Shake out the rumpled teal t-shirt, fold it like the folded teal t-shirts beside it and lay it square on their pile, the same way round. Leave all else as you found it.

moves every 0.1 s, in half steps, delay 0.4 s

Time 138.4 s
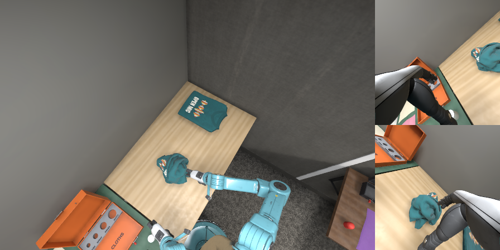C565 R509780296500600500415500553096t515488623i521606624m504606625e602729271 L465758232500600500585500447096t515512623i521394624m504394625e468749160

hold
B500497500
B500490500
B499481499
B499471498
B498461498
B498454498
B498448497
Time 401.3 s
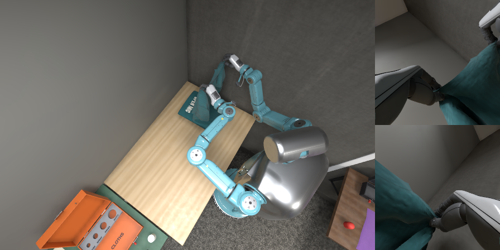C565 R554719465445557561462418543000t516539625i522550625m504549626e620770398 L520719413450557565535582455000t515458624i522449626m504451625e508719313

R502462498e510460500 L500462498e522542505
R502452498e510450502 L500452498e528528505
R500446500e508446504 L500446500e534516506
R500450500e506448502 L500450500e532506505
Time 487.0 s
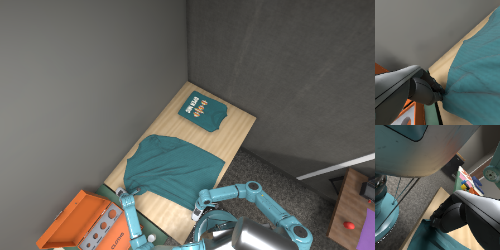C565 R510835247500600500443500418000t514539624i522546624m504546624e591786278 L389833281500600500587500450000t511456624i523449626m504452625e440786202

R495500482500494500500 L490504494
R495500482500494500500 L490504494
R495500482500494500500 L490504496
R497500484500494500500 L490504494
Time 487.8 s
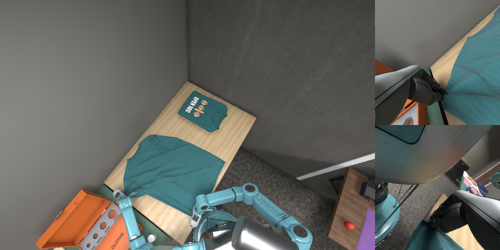C565 R508835239500600500451500413000t514540624i521546624m504547624e586786275 L385834279500600500587500450000t511456624i523449626m504452625e440785201

R500500500
hold
hold
R502494502 L502486506500502500500
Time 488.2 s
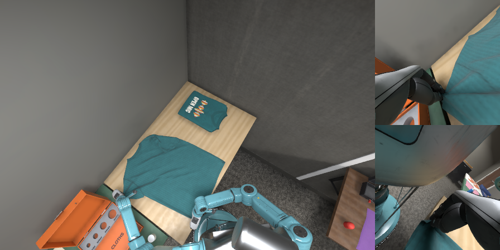C565 R507835237500600500454500411000t513540624i521546624m504547624e585786274 L384835278500600500587500450000t511456624i523449626m504452625e440785201

R504488506 L505472512
R504486508500502500500 L507464514502502502500
R504486508 L507466514502502502500
R504486508 L507466514
R506486508500502500500 L509466516500502500500
R506486510 L511468519502504502500
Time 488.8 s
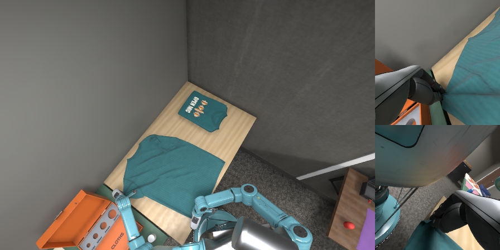C565 R508834237500600500454501411000t513540624i521546624m504547624e585786274 L384832279500600500586500449000t511456624i523449626m504452625e439784201

R507488512500502500500 L513470523502504502500
R507490514 L513472525502504502500
R507490514500502500500 L513472527502504502500
R507488514500504500500 L513472527502504502500
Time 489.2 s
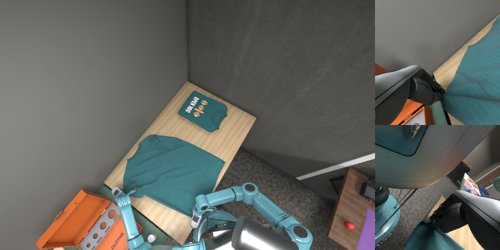C565 R509831239500600500453500412000t513540624i521546624m504547624e586785276 L386824282499600501586501448000t511456624i523449626m504452625e438782202

R509488514 L515472527502504502500
R509490516500504500500 L517476529502506502500
R509492516 L516480533502506502500
R511492519500504500500 L518482535502506504500
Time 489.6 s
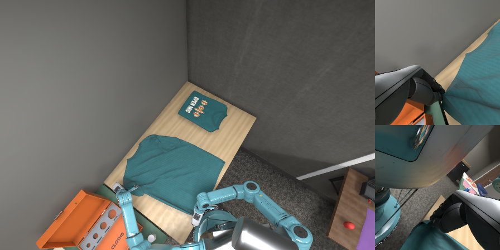C565 R510828242500600500452500412000t514540624i521546624m504547624e588784278 L389818287497600502584504446000t511456624i523449626m504452625e436781205

R511492521 L518482535502506504500
R511492519500504500500e513488517 L520482533502506502500
R509494518e513484519 L518482533504506502500
R511494521500504500500e513484519 L520486537504506502500
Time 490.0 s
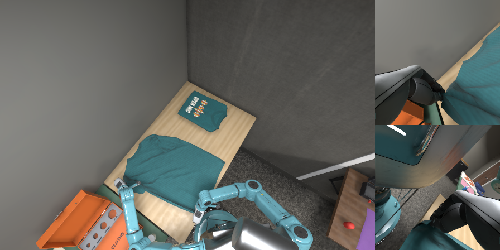C565 R512826245500600500450500414000t514540624i521546624m504546624e591783280 L392813294495600504582506443000t511456624i523449626m504452625e436779209

R511496521500504500500e515486517 L520490539502506504500
R513498521500504500500e515490513 L520492539502506504500
R513498521498504500500 L520492539504508502500
R511496523498504500500 L522494539504508502500
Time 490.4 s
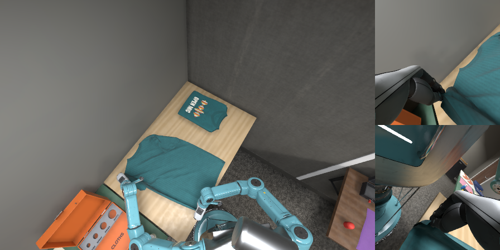C565 R514824250500600500447500415000t514540624i521546624m504546624e595780284 L396809302493600506579509439000t511456624i523449626m504452625e436779216

R511498523500504498500 L522496539504506504500
R511500523502504500500 L520498539504506504500
R511500521500504500500 L520502537504506502500
R507500512 L513502523
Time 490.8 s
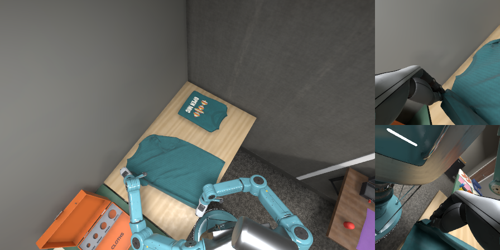C565 R517824254500600500445500417000t514540624i521546624m504546624e597779286 L400807310491599508576512436000t511456624i523449626m504452625e437780220

R502500504500502500500
hold
hold
hold
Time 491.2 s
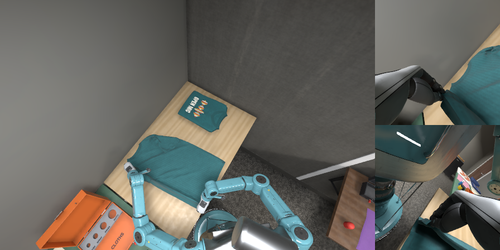C565 R519823258500600500443500418000t514540624i521546624m504546624e601779287 L405807318489599510572515433000t511456624i523449626m504452625e439781226

R506502508500502500500 L509502516500504502500
R511502517 L516504533502506502500
R513502523500504500500 L520506539504506502500
R511502523500504500500 L522508539504506504500
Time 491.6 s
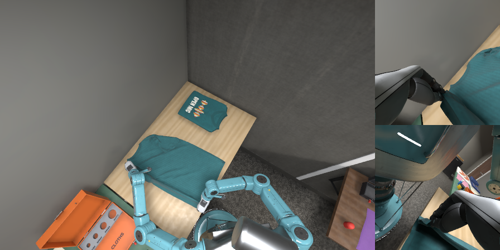C565 R519823259500600500442500419000t514540624i521546624m504546624e601779287 L405807319489599511572515432000t511456624i523449626m504452625e440782227

R511504521500504500500 L520510537504506504500
R511506521500504500500 L518514535504506502500
R511506519500504500500 L518516535504506502500
R511506519500504500500 L518518533502506502500
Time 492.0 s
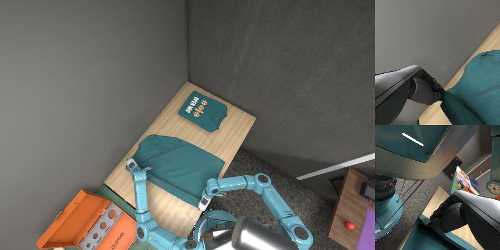C565 R521824262500600500441500420000t514540624i521546624m504546624e603779288 L408808324488599512570517430000t511456624i523449626m504452625e442783231

R511508519500504500500 L518518533502506502500
R509508518500504500500 L518518533504506504500
R509508516500504500500 L519522531504506502500
R509510514 L515524529504504502500
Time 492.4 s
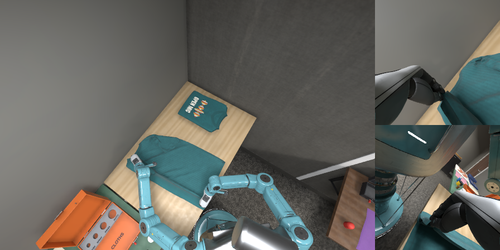C565 R524825266500600500438500421000t514540624i521546624m504546624e606779289 L412810332486598515566521428000t511456624i523449626m504452625e445784236

R507512514500502500500 L513526527502504502500
R507510514500504500500 L513526525502504502500
R507510514 L515526525504504502500
R507512512500502500500 L515528525504504502500
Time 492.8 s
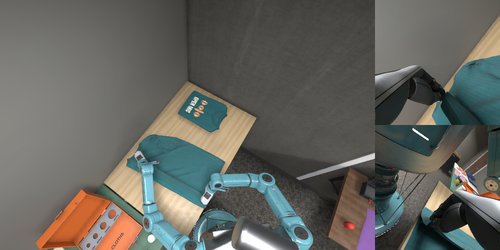C565 R526826270500600500436500423000t514540624i522546624m504546624e609780289 L416814339485597518562523425000t511456624i523449626m504452625e449786241

R508512510500502500500 L511530521502504502500
R506514508 L509532516
R504514508500502500500 L507532512502502500500
R504514508 L507534512502502500500
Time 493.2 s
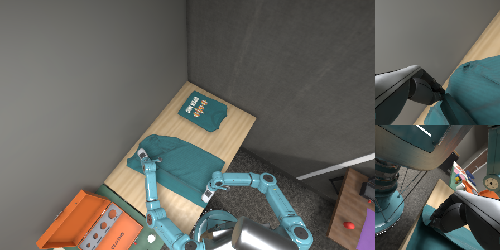C565 R527829273500600500435500424000t514540624i522546624m504546624e611780289 L419820345484597520560525424000t511456624i523449626m504452625e453787245

R506512508 L507534512502502502500
R504514506500502500500 L507532512
R500516500 L504528506500502500500
R496518492 L498524498
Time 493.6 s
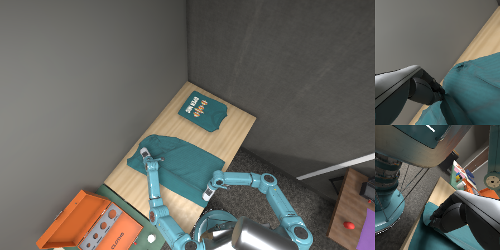C565 R528832275500600500434500425000t514540624i522546624m504546624e612782288 L421827349484596521558527423000t511456624i523449626m504452625e456788248

R494520490 L496522492
R494518490 L496522492
R498512494
hold
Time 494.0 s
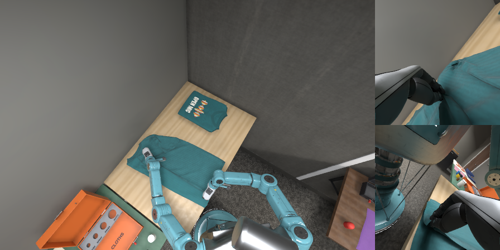C565 R529835276500600500433500426000t514540624i522546624m504546624e613783288 L422834351484596522557527422000t511456624i523449626m504452625e459789250

R500500500
L500502498
hold
Rt507538479i496475485 Lt509461477
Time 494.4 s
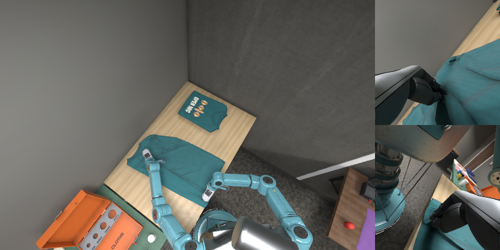C565 R528838274500600500433500426000t514540624i522546624m504546624e612785286 L421837350484596522557527422000t511456624i523449626m504452625e460789250

Rt505527487i497486492m501497496 Lt507474486i496519490m500504496
Rt502503497i500507499m500513500 Lt505500497i498497498m500491499
Rt501484501i500523502m500520501 Lt504519501i499482501m499476503
Rt502480501i499524501m500523501 Lt504524502i498479500m500480502
Rt502480501i498521500 Lt504525502i498481499m500484501
